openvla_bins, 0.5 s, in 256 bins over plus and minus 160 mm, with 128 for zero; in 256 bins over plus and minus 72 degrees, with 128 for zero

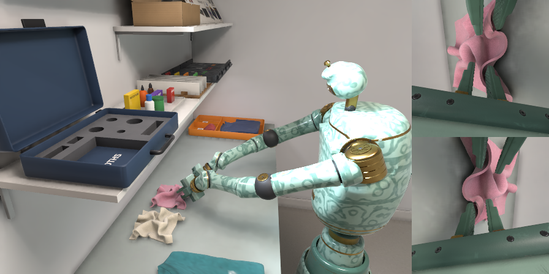R -87 248 1411, -76 64 12, -63 -67 -38, 20. L -117 268 1344, -60 43 68, 52 85 -7, 21. Base. Camera 1606, 0 -92 -38

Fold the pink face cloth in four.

130 133 131 128 128 128 2 130 134 129 128 128 128 0 128 128 128
